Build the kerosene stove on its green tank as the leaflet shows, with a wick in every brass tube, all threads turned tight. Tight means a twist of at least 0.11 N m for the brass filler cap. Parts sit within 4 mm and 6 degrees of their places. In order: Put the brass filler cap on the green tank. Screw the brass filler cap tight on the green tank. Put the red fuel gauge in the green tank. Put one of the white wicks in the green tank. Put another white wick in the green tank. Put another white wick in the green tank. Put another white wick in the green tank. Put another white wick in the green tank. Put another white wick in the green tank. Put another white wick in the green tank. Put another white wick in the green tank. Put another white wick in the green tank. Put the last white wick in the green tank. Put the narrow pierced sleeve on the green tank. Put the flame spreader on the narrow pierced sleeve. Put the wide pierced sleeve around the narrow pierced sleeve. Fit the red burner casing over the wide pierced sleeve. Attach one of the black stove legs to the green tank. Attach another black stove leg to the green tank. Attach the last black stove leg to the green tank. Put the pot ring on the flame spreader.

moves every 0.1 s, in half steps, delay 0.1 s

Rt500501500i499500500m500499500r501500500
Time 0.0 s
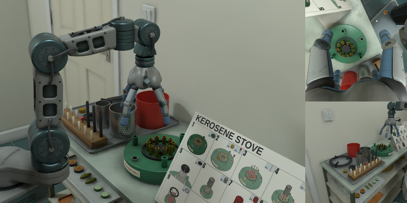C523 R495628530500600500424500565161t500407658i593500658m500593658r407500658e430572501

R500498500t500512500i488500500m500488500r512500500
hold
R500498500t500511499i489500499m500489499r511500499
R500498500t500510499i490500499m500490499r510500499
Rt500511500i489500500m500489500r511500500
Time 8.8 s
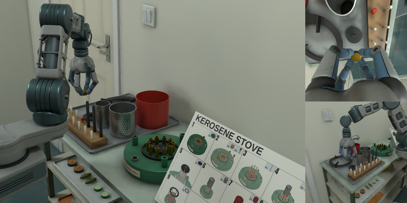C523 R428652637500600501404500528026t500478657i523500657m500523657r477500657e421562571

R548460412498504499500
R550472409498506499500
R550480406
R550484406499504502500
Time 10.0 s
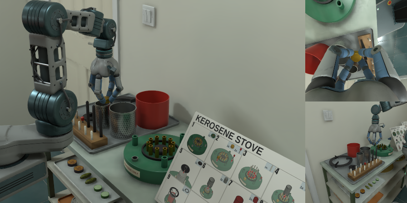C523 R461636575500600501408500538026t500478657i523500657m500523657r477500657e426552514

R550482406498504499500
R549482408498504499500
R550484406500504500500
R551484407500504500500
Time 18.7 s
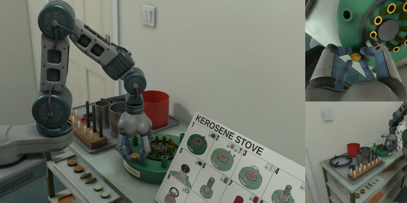C523 R488665525501600500570499428040t500471657i529500657m500529657r471500657e434552518

R500500500502392501500
R500500500502390501500e504500472
R500500500500390500500
R500500500500390500500
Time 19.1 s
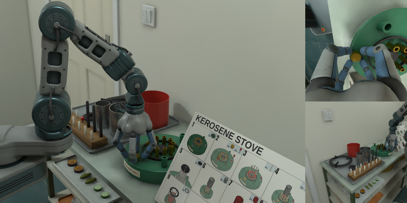C523 R488665525500600500600500501040t500471657i529500657m500529657r471500657e435552514

R500500500500390500500
R500500500500392500500
R500500500500392500500
R500500500500390500500
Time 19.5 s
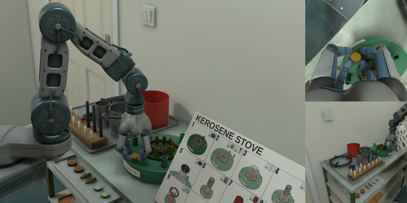C523 R488665525500600500561500580040t500471657i529500657m500529657r471500657e436553509

R500500500500390500500
R500498500500390500500
R500498500500392500500
R500500500500392500500
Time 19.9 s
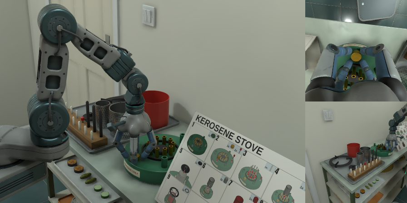C523 R488665525500600500484500599040t500471657i529500657m500529657r471500657e436553505

R500500500500390500500
R500500500500390500500
R500500500500390500500
R500500500500398500500
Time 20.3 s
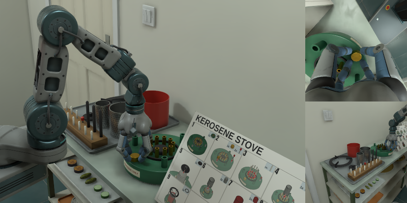C523 R488665525500600500417500556040t500471657i529500657m500529657r471500657e437553503

R500500500500436500500
R498500499500476500500
hold
hold
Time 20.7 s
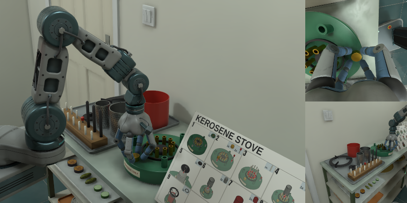C523 R488665525500600500404500530040t500471657i529500657m500529657r471500657e437554502

R500502500t500504500i496500500m500495500r504500500
R502502501
Rt500504500i496500500m500495500r504500500
R500500500500508500500t500504500i496500500m500495500r504500500
R500500500500546500500t500504500i495500500m500499500r504500500
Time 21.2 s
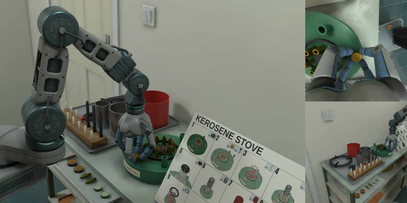C523 R488665525500600500405500530032t500475657i526500657m500525658r474500657e438554502

R500500500500586500500t500504500i501500500r504500500
R501500503500606500500t500502499i497500499m500495498r503500499
R499500502500610500500t500506497i489500495m500486494r511500495
R499500502500610500500t500511494i479500490m500479490r517500491e500498507
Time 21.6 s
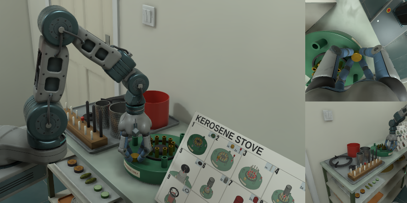C523 R488665525500600500433500574029t500477658i525500658m500525658r477500658e437553504

R500500500500610500500t500514493i478500489m500478489r519500490
R500500500500608500500
R499500502500610500500
R499500502500610500500t500512494
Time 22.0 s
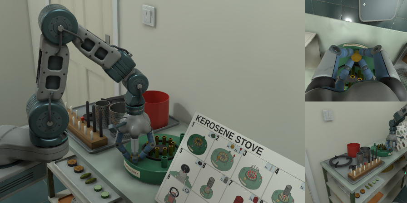C523 R488666525500600500507500600026t500478657i523500657m500522657r478500657e437553506

R501498503499610502500
R501498503499608502500
R501498503500608500500
R501498503500610500500
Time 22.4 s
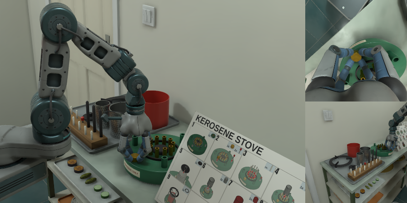C523 R488666525500600500577500563026t500477657i523500657m500522657r478500657e436553510

R501498503500610500500
R501498503500610500500
R501498503498610499500
R501498503498608499500
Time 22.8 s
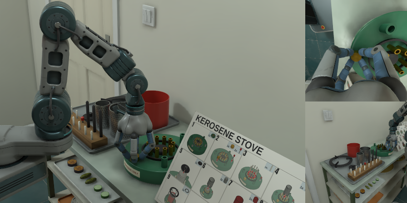C523 R488666525500600500599500487026t500477657i523500657m500522657r478500657e435552514

R501498503500608500500e496502514
R501498503501610498500
R502498504500610500500
R502498504500610500500
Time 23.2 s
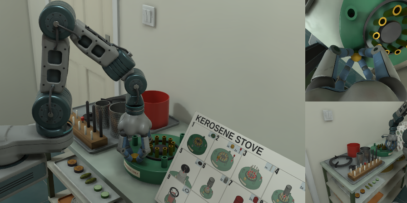C523 R488666525500600500559500419026t500478656i523500657m500522657r478500657e434553518

R503498502500610500500
R502498501501608498500
R502498501501608498500
R502498501500610500500
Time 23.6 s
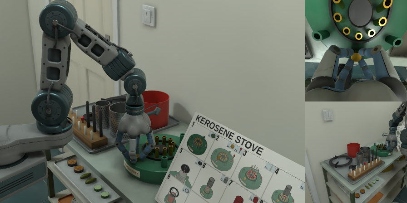C523 R488666525500600500472500404026t500478656i523500657m500522657r478500657e434553524

R503498502500604500500
R502498501498564499500
R502496501498524499500
Rm501480490r518499491
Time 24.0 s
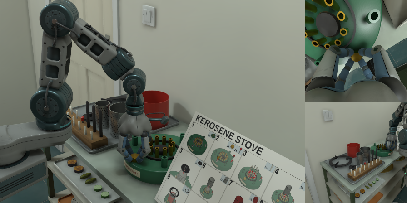C523 R488666525500600500423500436026t500478656i523500657m500522657r478500657e434553527

hold
Rt500509496i484499492m501484493r514499493
Rt500503499i494500498m500495498r505500498
Rt500499500i501500500m500501500r499500500
Rt500497500i503500500m500503500r497500500
Rt500496500i504500500m500504500r496500500
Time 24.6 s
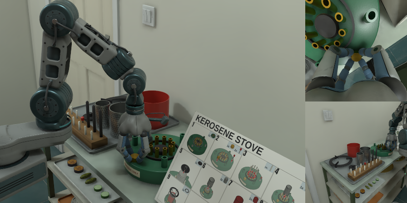C523 R488666525500600500423500436028t500477657i524500657m500524658r477500657e434553527

hold
Ri502500500m500501499
Rt500499500i501500500m500502500r498500500
R500502500500492500500t500498500i501500500m500502500r498500500
